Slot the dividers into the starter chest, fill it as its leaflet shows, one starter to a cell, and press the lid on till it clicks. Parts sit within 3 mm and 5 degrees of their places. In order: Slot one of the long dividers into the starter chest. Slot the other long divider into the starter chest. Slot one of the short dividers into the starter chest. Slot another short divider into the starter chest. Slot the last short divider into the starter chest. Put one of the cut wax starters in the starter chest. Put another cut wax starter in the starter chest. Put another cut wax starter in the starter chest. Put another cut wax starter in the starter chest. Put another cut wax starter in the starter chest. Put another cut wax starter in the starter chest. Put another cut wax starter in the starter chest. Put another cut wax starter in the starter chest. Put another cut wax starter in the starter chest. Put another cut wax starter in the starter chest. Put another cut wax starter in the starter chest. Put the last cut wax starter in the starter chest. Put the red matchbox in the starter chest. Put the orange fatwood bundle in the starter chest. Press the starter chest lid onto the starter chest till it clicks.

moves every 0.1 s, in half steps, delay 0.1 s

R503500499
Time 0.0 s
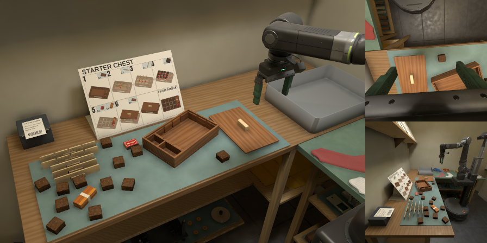C537 R568644475500600500413500451110e626563407

B501502500
B503508500
R498498499 B506517500
B510526500
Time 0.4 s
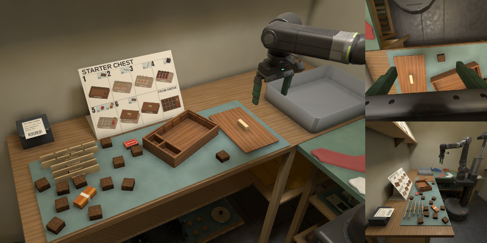C537 R565644475500600500413500451110e623563407

B513534500
B515540499
B517546499
B519552499
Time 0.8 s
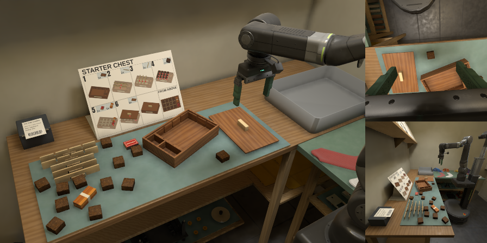C537 R546644472500600500413500451110e604563404

B521557500
B523560500
B524563499
B524564499
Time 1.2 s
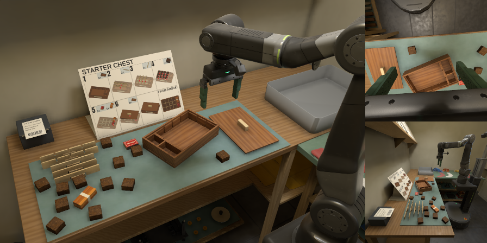C537 R522644469500600500413500451110e584563401

R501500498 B524564499
B524564500
B523562500
B521558499
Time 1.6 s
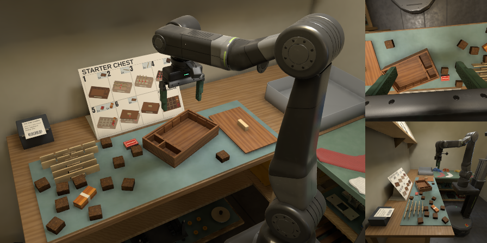C537 R492644464500600500413500451110e554563396

B520554499
B519549499
B516543500
B513537500
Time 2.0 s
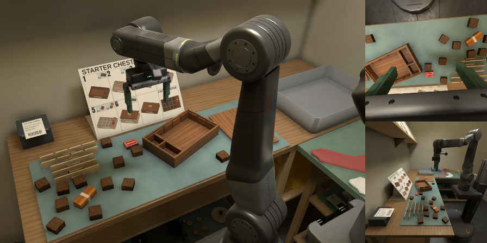C537 R468644461500600500413500452110e529563393

B511529500
B508521500
B505513500
hold
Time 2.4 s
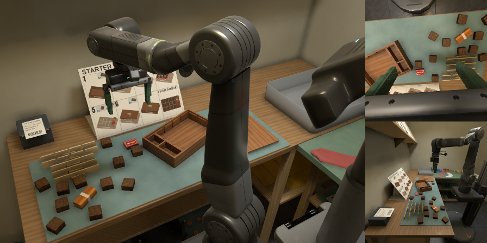C537 R455644459500600500413500452110e514563390

hold
hold
hold
R498500499500502500460
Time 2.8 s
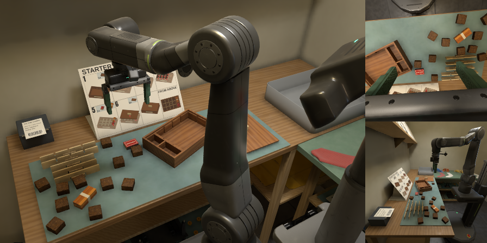C537 R455644459500600500413500452110e513563390

R490504503500516500460
R478508507500530500460
R458518514500536500460
R441530520500538500460
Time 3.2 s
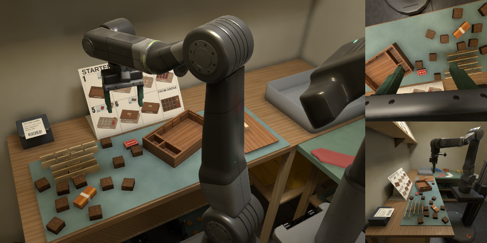C537 R450646460500600500405500469070e509564393

R429540524500538500460
R426544525502536501460
R429548524502536501460
R431552523499536502500
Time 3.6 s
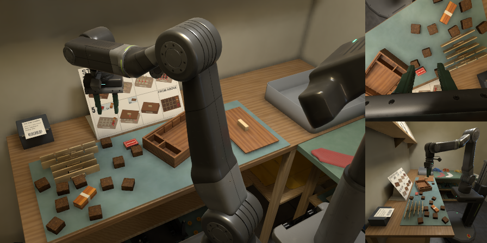C537 R434656466501600500400501497030e495570402

R434556521499538502500
R434558521501538503500
R436558520502536501500
R439560519502536501500
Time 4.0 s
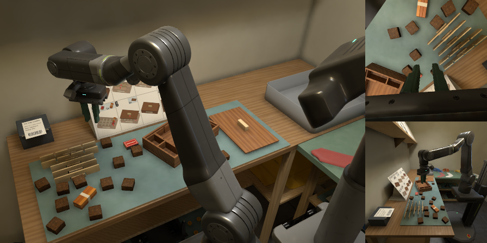C537 R419669471501600500403501526022e480578410

R439562519501538503500
R441564518499538502500
R446568518500536500500
R446570518502536501500
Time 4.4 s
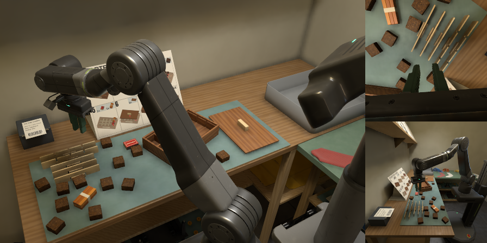C537 R405684475501600499415501552022e467589417

R449570516501536503500
R453570516501536503500
R458570514502538501500
R463566512500538500500
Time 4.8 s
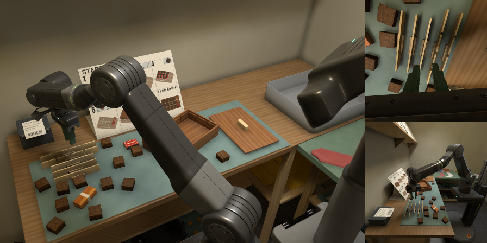C537 R395698479501600500430501571022e458599421

R475548510499536502500
R487528506501532503500
R497510501501520503500
hold
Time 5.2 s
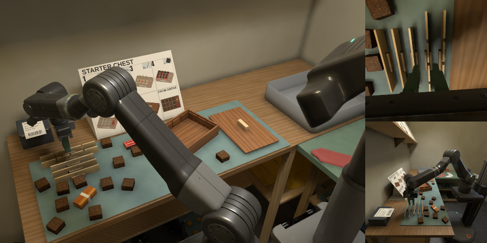C537 R390708480500600500451500587022e452608424

R503498499500502500500
hold
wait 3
R504496500
hold
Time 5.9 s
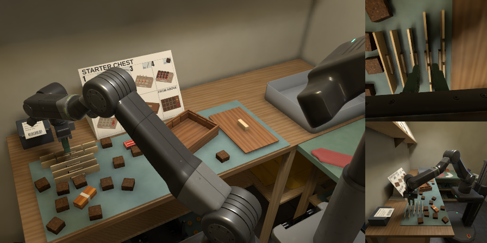C537 R390708480500600500452500588022e452609424

R504496500
hold
hold
hold
R505508504
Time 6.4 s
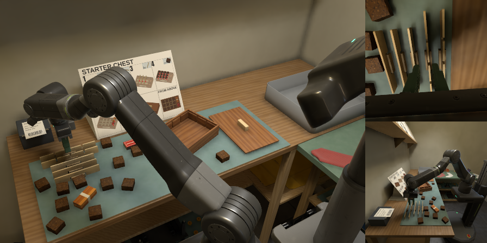C537 R390708480500600500452500588022e452608424

R507522509
R507538509
R506546507
R504538501
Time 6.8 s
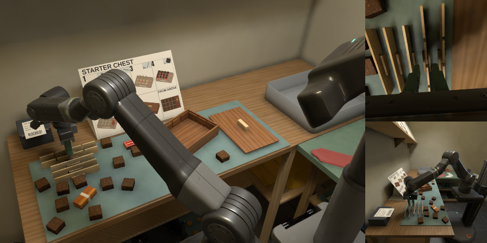C537 R391714482500600500452500588022e451611426

R503524499
R503510499
hold
hold
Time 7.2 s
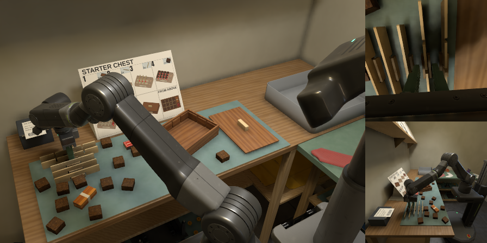C537 R391719482500600500452500588022e450614427

R503498499500500500478
hold
hold
hold
hold
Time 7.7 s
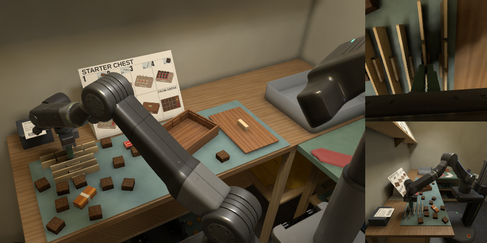C537 R391719482500600500452500588003e450614427

hold
R503486499
R503474499
R504458500
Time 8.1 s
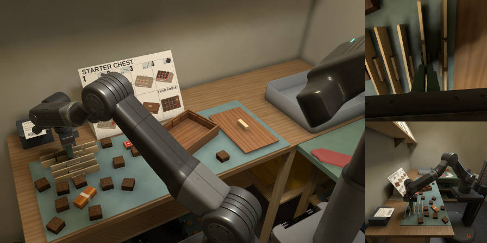C537 R391717482500600500452500588003e450613427

R510450502
R529452509500498500500
R553462518500496500500
R576470530500496500500
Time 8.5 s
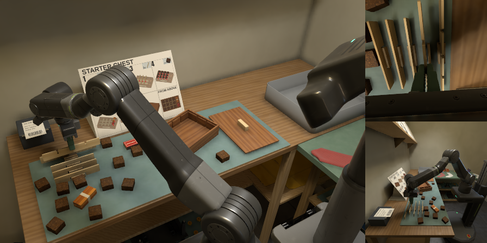C537 R397707484500600500451500587003e456606426

R593474536500494500500
R600480537500492500500
R601484537500492500500
R601488537500492500500
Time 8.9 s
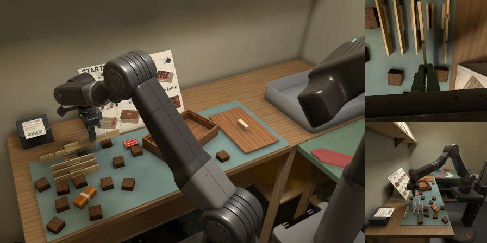C537 R418703493500600500446500584003e467597430

R601492537500490500500
R601492537501488498500
R601492539501488498500
R601496539500488500500
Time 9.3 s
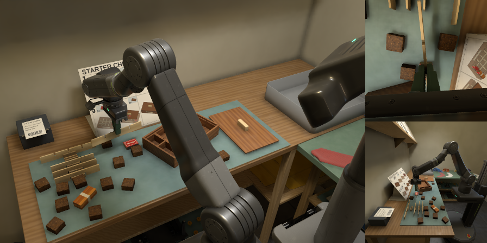C537 R440702501500600500439500579003e478592434

R601498537500488500500
R601496537501490498500
R601498537501490498500
R600500537500488500500
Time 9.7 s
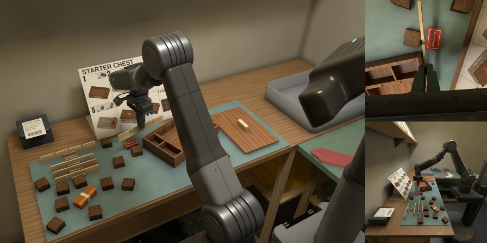C537 R460701509500600500433500575003e486590438

R600500537500490500500
R601500537501492498500
R600502537501492498500
R589506535500492500500
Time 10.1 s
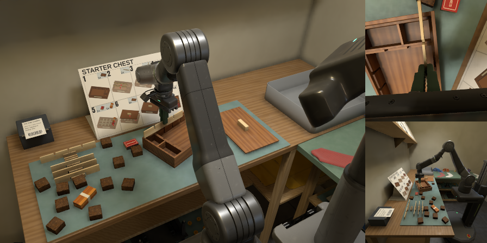C537 R484702518500600499427501569003e499589444

R576506530500494500500
R555504519
R533502509503498499500
R514500503
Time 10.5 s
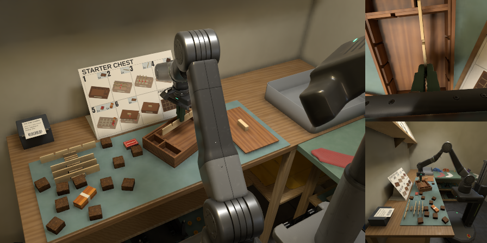C537 R497703523500600500425500566003e505590448

R504498500
hold
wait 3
R497500497
hold
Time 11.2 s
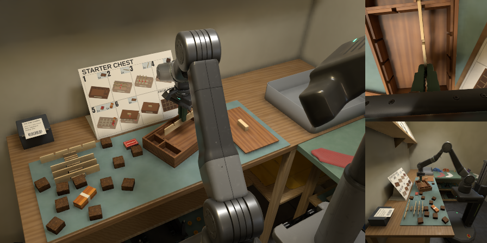C537 R497703523500600500425500566003e505590448

hold
hold
R501504498
R498514499
R498522499
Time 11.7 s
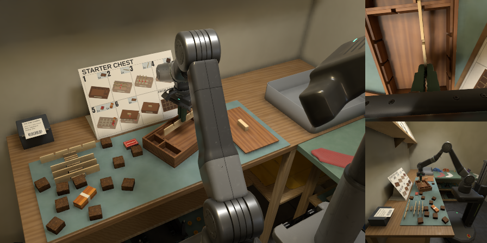C537 R497704523500600500425500566003e505591448

R501524498
R501524498
R501524498
R501528496
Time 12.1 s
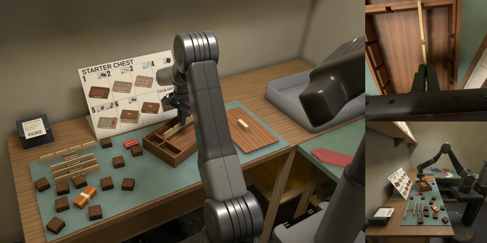C537 R497709524500600500425500566003e504593451

R501526496
R501522496
R501516496
R501508498
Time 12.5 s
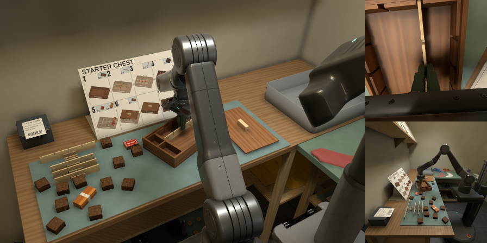C537 R497716523500600500425500566003e503596453

R501502498
hold
hold
R501500498500500500511
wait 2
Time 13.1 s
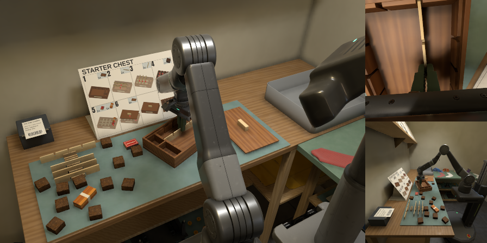C537 R497716523500600500425500566005e503596453

R501500498
R501492498
R501480498
R499462497500500500508
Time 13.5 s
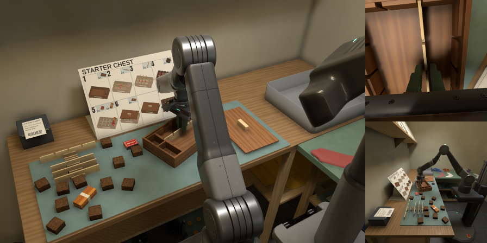C537 R497715523500600500425500566014e503595453

R497446497
R483444493
R460454487500502500500
R433468478500504500500
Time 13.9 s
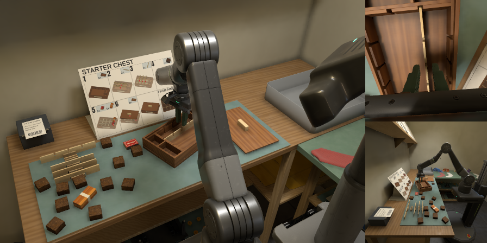C537 R496706523500600500425500566022e504592449

R413476470500504500500
R402484466500506500500
R397488466500508500500
R397492466499510502500
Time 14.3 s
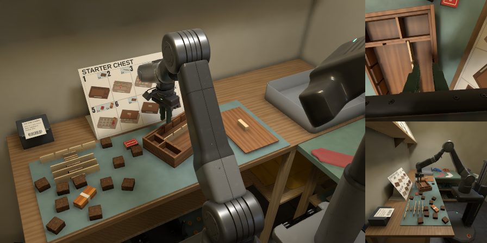C537 R478701517501600500428500569022e496589443

R397496466499510502500
R397498466500510500500
R397500466500510500500
R397500466499512502500
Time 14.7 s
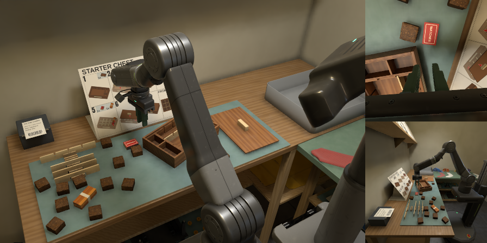C537 R455700510501600500433500574022e485591439

R397502466499512502500
R400504465500512500500
R399504467500512500500
R399506467499510502500
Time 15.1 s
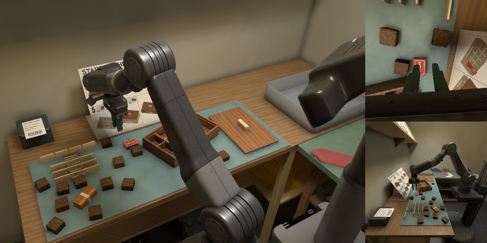C537 R432700503501600500440501580022e474595435

R397508466501510503500
R399510467502510501500
R399512467500508500500
R405512469499508502500
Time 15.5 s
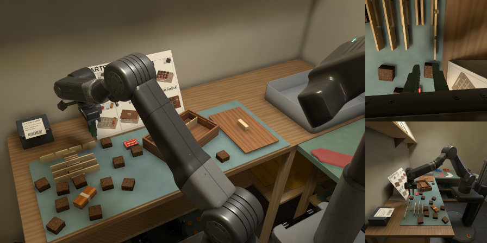C537 R409702496501600500447500585022e462603432

R415514471499506502500
R436512477499504502500
R458508486501504503500
R479504492
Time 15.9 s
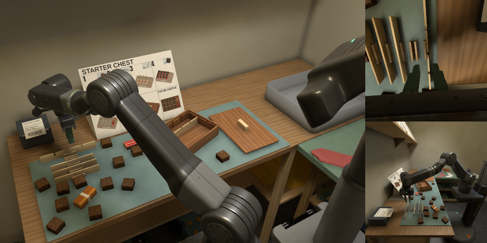C537 R390706491501600500451501587022e451614430

R495500496500500500500
hold
hold
R502498501
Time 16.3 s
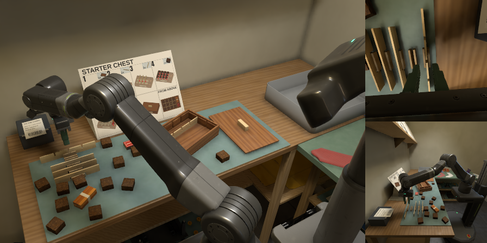C537 R387707490501600500452500588022e450616429

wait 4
R506498500
hold
hold
hold
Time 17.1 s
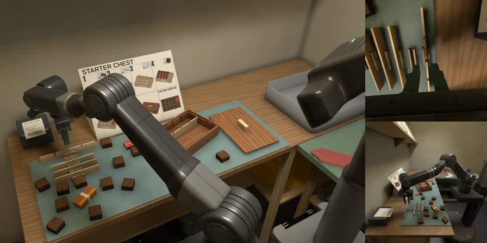C537 R387707490500600500452500588022e450615429

R503504499
R502514501
R502528501
R503538499500502500500
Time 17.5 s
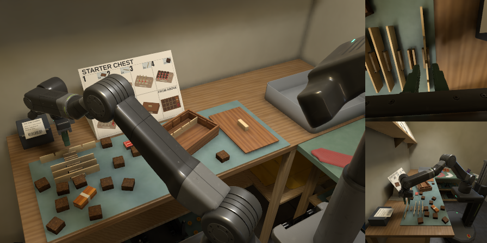C537 R387709490500600500452500588022e449616430

R503540499
R503532499
R503522499
R503514499
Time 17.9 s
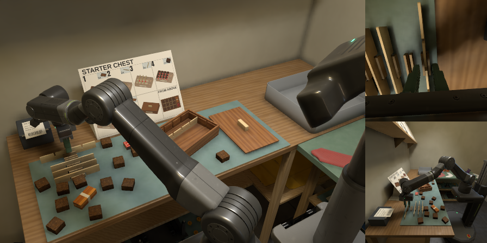C537 R387717490501600500452501588022e448620431

hold
hold
R503498499499500502478
hold
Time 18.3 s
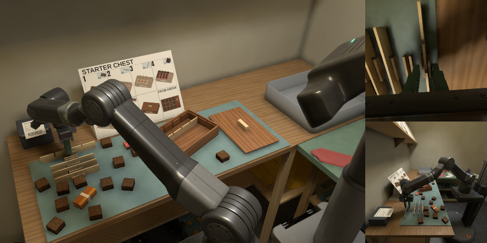C537 R387719490501600500452500588022e447621431

hold
hold
hold
hold
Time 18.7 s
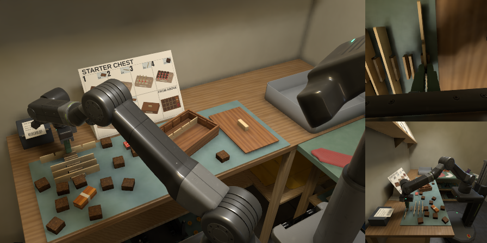C537 R387719490500600499452500588003e447621431

hold
hold
R503486499
R503474499
R504460500
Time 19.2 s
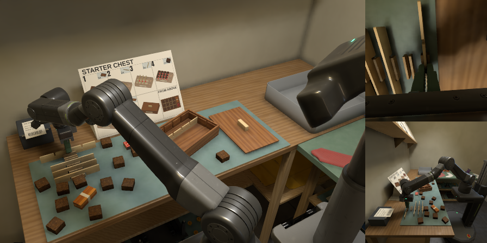C537 R387718490500600500452500588003e448620431

R508452501
R528452506500498500500
R554460510
R580468516500496500500
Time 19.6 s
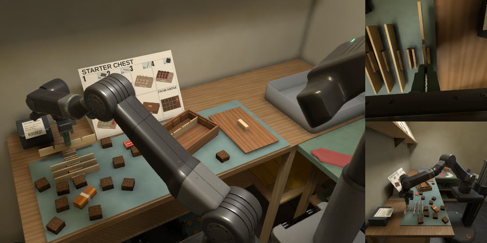C537 R389709490500600500452500588003e451615430

R596472518500494500500
R602476520501494498500
R603482521501494498500
R603486521500492500500
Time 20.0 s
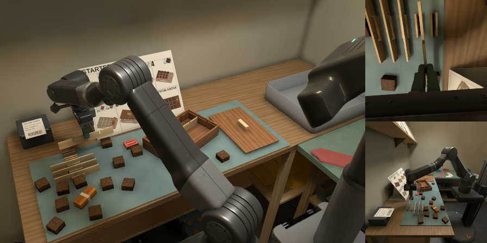C537 R409703495500600500449500586003e462602431

R606488520500490500500
R604488519500490500500
R603490521500490500500
R603492521501490498500
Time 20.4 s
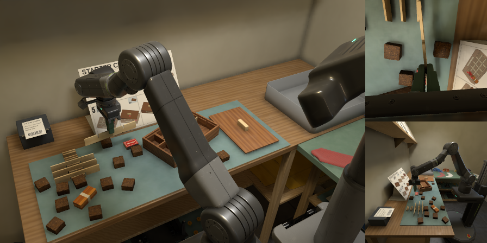C537 R434700500500600500442500581003e477591433

R603494521501490498500
R603496521500488500500
R603496521500488500500
R604498519501490498500
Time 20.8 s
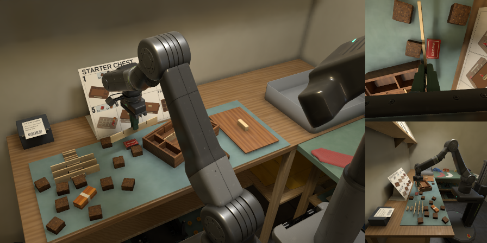C537 R454699504500600500436500577003e486588435

R604498519501490498500
R604502519500490500500
R603504521500492500500
R603504521501492498500
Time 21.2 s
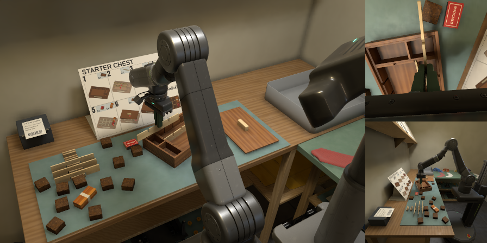C537 R477700508500600500430500572003e497585437

R602506520501492498500
R592510517500494500500
R578510515500496500500
R554508510501496498500
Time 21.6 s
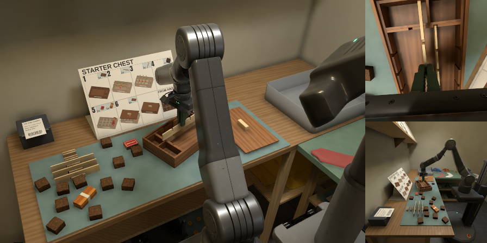C537 R501702513499600500426500567003e508585442

R532504506
R513502501
R503500497
hold
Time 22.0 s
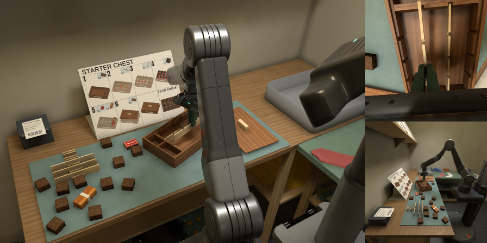C537 R507703515500600500425500566003e510585443

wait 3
R499498497
R497498497
hold
hold
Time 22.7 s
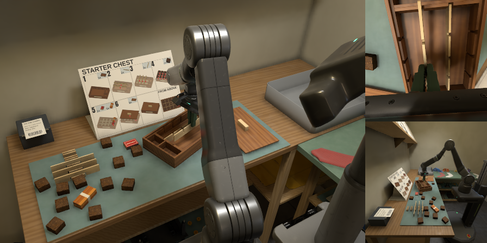C537 R507703515500600500425500566003e510585443

hold
R499506497
R498516499
R498522499
R501524498
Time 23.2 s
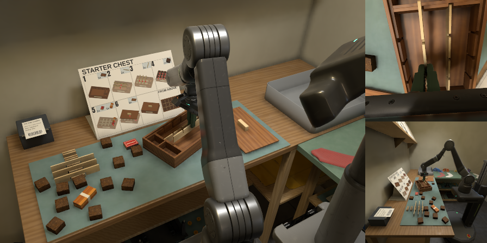C537 R507705515500600500425500566003e509586444

R501526498
R501526498
R501526498
R501526498
